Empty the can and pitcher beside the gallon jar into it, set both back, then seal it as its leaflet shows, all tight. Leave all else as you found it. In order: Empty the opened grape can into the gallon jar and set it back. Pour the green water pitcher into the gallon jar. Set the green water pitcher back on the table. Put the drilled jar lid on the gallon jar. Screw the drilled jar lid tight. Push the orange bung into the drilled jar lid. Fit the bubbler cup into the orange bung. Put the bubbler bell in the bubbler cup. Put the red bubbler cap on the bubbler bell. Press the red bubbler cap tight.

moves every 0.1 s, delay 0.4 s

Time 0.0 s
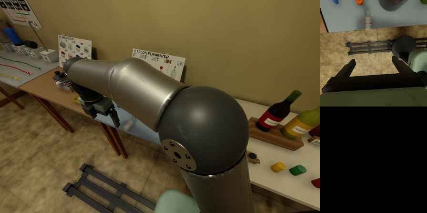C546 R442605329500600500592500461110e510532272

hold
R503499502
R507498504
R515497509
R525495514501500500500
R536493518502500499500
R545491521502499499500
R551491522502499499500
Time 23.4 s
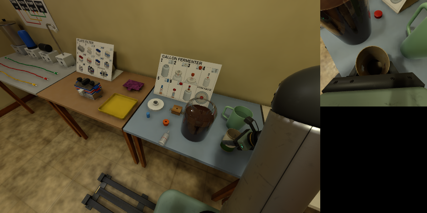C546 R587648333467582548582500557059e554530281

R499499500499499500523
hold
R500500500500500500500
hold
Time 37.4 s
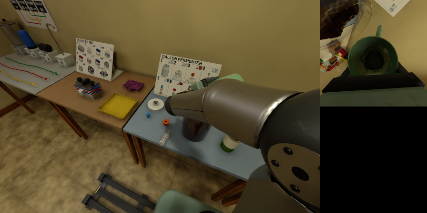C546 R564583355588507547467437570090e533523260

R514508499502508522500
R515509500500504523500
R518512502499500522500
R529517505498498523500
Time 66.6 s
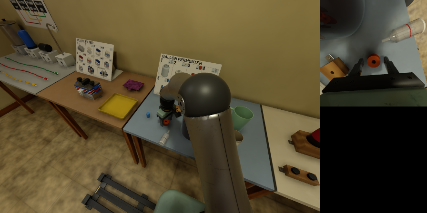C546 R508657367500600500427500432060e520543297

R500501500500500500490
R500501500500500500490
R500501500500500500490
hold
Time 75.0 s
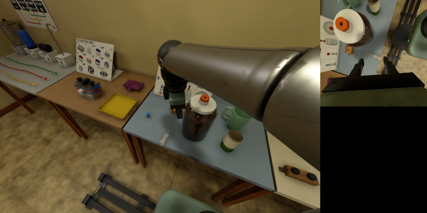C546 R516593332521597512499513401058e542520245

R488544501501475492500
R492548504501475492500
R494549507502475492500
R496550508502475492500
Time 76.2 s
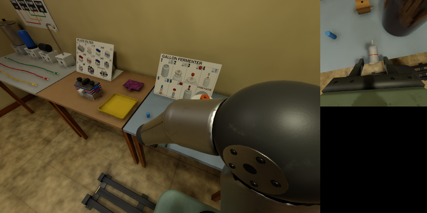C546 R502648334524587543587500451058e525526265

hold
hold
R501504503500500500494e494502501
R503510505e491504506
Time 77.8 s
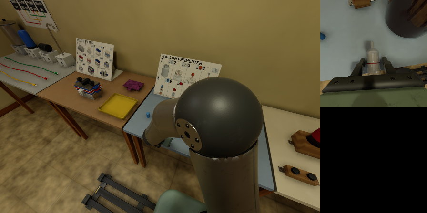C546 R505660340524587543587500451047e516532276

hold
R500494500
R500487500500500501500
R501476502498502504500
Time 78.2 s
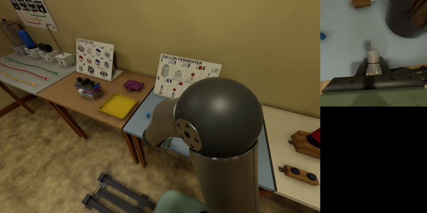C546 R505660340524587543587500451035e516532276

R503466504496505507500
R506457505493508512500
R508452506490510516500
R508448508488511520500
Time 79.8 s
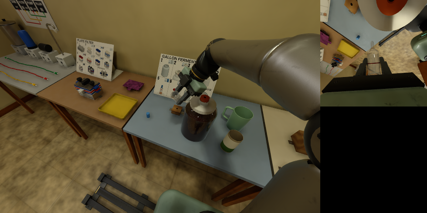C546 R517589349448585500534520408035e544522260

R538486505490508514500
R530498503493506511500
R522509502495505509500
R513512501496503505500
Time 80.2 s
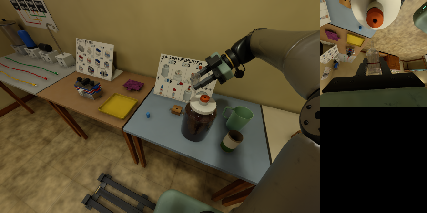C546 R534573353423564498511510401035e550524267

R506512500498501502500
R502508499
R500504500
hold
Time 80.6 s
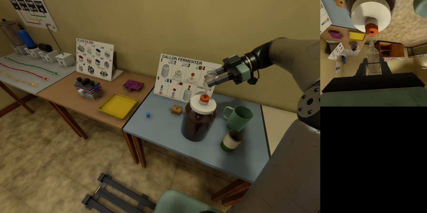C546 R545573354414551500501501400035e557527273

R500501500
hold
hold
hold
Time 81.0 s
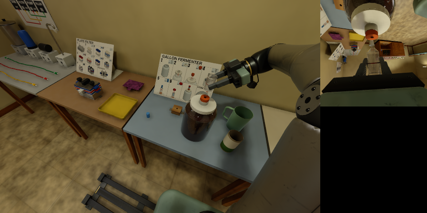C546 R546576354414550499501500400035e558528275

R500501500
R501503500499500500500
R502506499
R501510500
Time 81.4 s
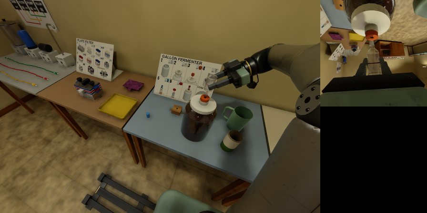C546 R546576354414550499501500400035e558528275

R500512500
R500514500
R501515500
R501509500
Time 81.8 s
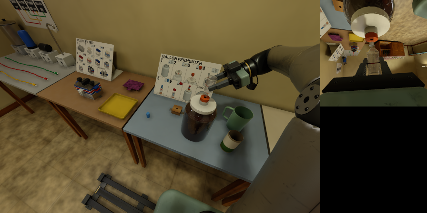C546 R547578354414550499501499400035e558528275

R501504500
R501503500500500500500
R501503500
R501504500
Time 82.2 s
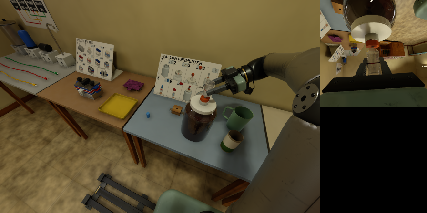C546 R546584354413550499501500400035e559529277

R501506500
hold
hold
R501505500
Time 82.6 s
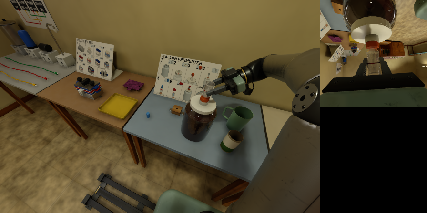C546 R547584354413549499501500400035e559529277

hold
hold
R501501500
R501502500
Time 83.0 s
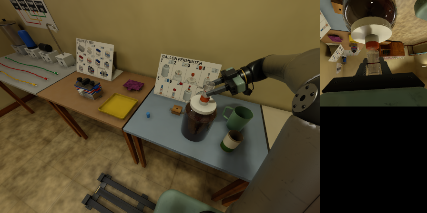C546 R546584354413549499501500400035e559529277

R501501500
R502500500499500500527
hold
hold
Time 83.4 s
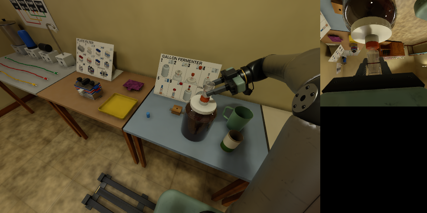C546 R546584354413549499501500400035e559529277

hold
hold
hold
R504497500
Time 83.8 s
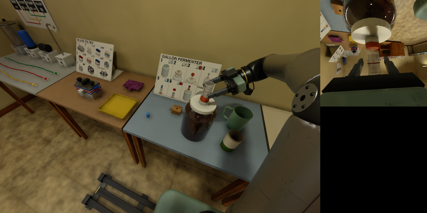C546 R547584354413549499501499400062e559529277

R510494500
R517491500
R520490502501500499500
R518492509502498498500
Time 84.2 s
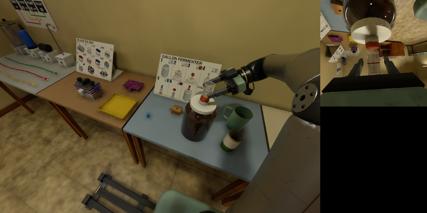C546 R547584354413549499501499400062e559529277

R512497518502496497500
R508502528503494495500
R505504532504493494488
R496507531504493494500
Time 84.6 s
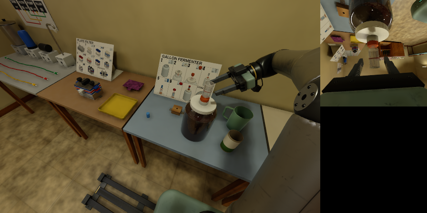C546 R554580355414551499501500400062e561530278

R485509526505493494500
R471513521506490493500
R459517518508488491500
R450520514509486488500
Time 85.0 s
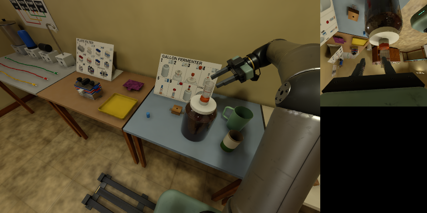C546 R558581367418557494511505401050e565537289

R447520509510484487500
R446520507510484487500
R446520505510484486500
R445520503510483486500
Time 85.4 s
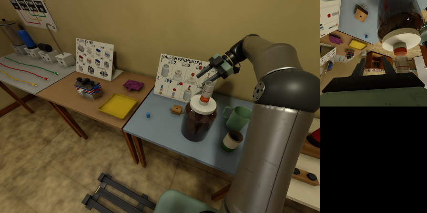C546 R543588376428568487529512405050e560541297

R446521503511483486500
R448523504511483486500
R449525504510483486500
R450530504510484487500
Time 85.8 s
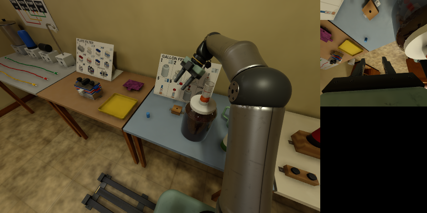C546 R519597379448584482555517418050e547541299

R453533503510485488500
R464536503508487489500
R474539503507488490500
R485544502507489491500
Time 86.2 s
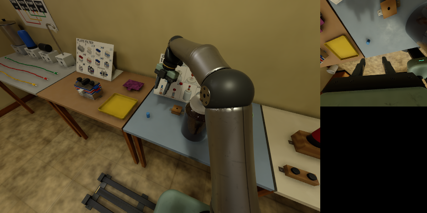C546 R495608380472595486578514439050e533543301

R492548501507490492500
R497544502506491493500
R498538501504493495500e486509503
R499526500502497497500
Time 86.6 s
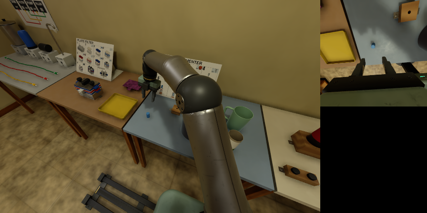C546 R481625382490599493590506457050e520548303

R500514500
R501506500
R500503500
hold
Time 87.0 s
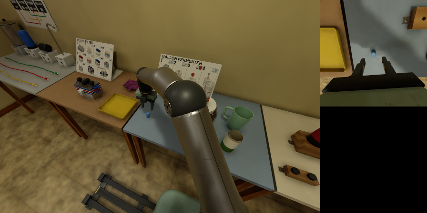C546 R479643382500600500595500469050e513552304

hold
hold
R500504500500500500494
R500508500
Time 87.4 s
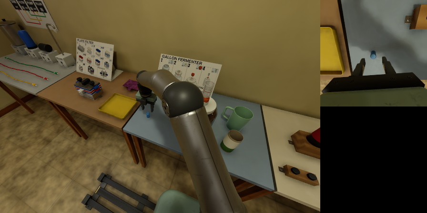C546 R479646382500600500595500469050e512553305

R499514500500500501500
R499518500
R500516500
R500510499
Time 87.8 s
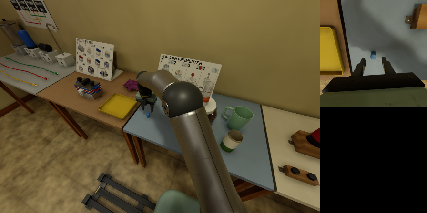C546 R479647382500600500595500469044e512554305

R500505500
hold
hold
R500500499500500500460
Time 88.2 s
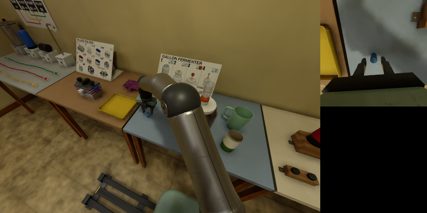C546 R479654382499600500595501469044e512556307

R500500500500500500460
R500500500500500500461
hold
hold
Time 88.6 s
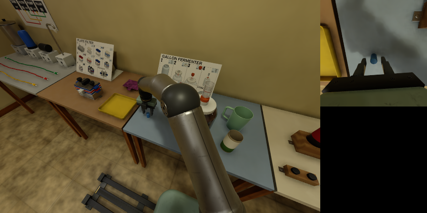C546 R479655382499600500595501469044e511556307

hold
R500494500
R501488500
R504480498500497500500
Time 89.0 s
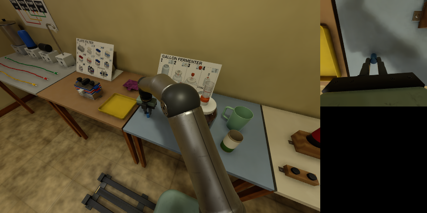C546 R479655382499600500595501469020e511556307

R508472495500494500500
R515462490500490500500
R520455487500486500500
R524451485499483499500
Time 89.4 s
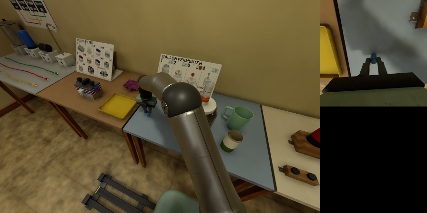C546 R479651382499600500595501469020e512555307

R525449484499481499500
R526448484499479500500
R527447484500478500500
R527448484500478499500
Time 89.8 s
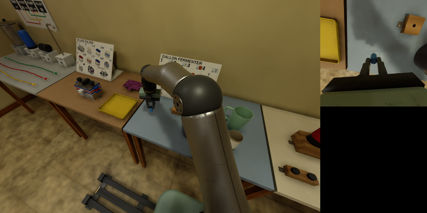C546 R486633377499600501599501487020e518546299

R527448484499477499500
R528449484499477500500
R530450485500477500500
R531450485500477500500
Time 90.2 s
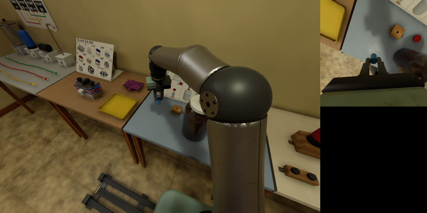C546 R498610370499600501598500519020e528535288

R533452486499477499500
R537455486499478499500
R541458488500479500500
R545464490500480500500
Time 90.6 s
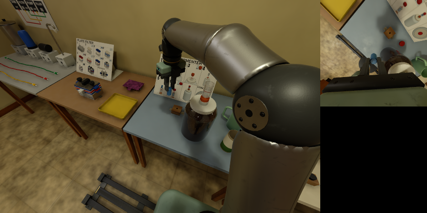C546 R511587363499600501585500553020e536528277

R546472493500482500500
R541480494500486499500
R535488495500489499500
R526498496500492500500
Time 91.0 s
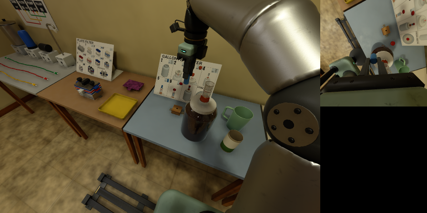C546 R528567357499600501563500578020e541525270

R519507497499494500500
R510511498
R504510499500499499500
R500507499
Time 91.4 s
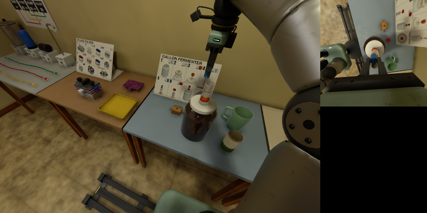C546 R546560355500600501546500589020e545524267

hold
R500501501
hold
hold
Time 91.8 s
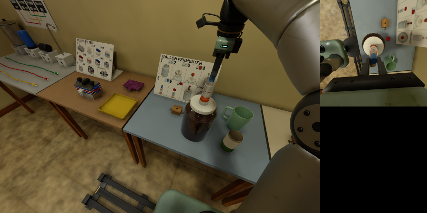C546 R549564354500600500542500591020e546524266

hold
hold
R500505500
R499511500501499501500
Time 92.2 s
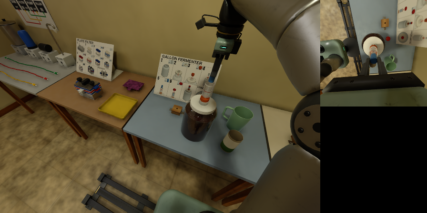C546 R549564354500600500542500591020e546524265

R499516499
R500520499500500500500
R500518500
R500512500
